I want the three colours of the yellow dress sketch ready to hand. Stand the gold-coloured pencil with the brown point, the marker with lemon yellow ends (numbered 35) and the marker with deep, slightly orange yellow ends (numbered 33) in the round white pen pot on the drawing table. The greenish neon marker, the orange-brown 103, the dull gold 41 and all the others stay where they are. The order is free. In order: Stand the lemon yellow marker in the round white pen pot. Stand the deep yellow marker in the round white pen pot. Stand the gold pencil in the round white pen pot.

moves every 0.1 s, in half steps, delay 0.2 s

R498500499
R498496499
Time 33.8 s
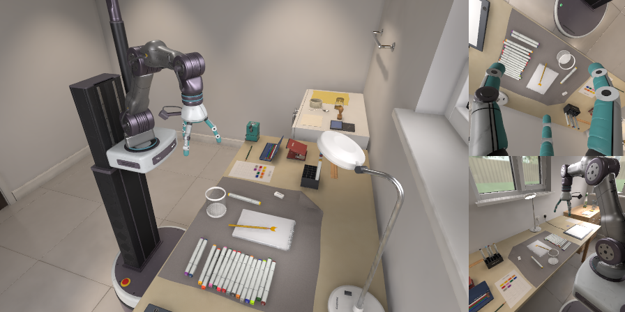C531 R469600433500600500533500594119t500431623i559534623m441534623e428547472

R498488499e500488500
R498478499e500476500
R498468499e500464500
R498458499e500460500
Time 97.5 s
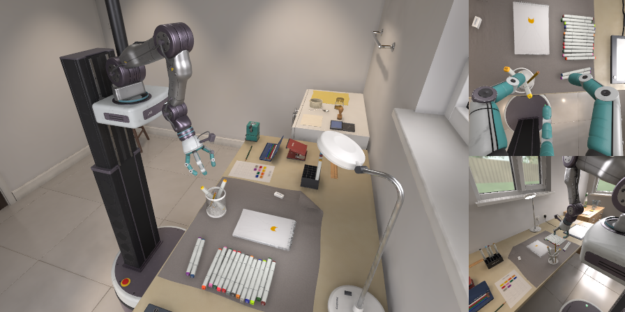C531 R470636448540587471427511432068t500460622i535520621m465520621e456530458

hold
hold
hold
hold
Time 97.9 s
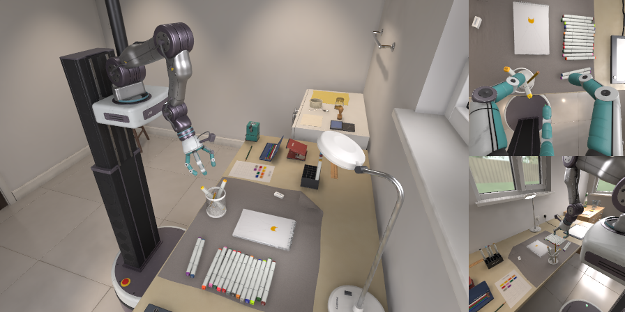C531 R470636448540587471427511432068t500460622i535520621m465520621e456530458

done
